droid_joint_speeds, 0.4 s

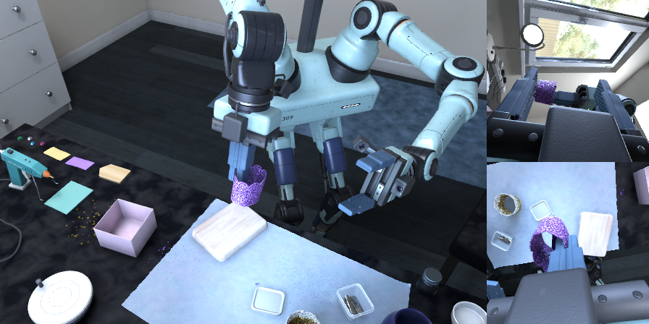R joints 22 22 20 66 -37 75 46, 454 -394 267, 15 -18 -97, -75 -66 1, 3. L joints 12 81 63 72 72 29 -73, 527 -210 247, 36 -88 31, -13 28 95, 76. Torso joints 287. Camera 920 -533 726, -71 22 -67, 30 95 0

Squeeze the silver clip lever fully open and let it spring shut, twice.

[0.54, -0.11, -0.13, 0.14, 0.50, -0.14, -0.23, 0.94, 0.00, 0.00, 0.00, 0.00, 0.00, 0.00, 0.00, 0.19, 0.000]
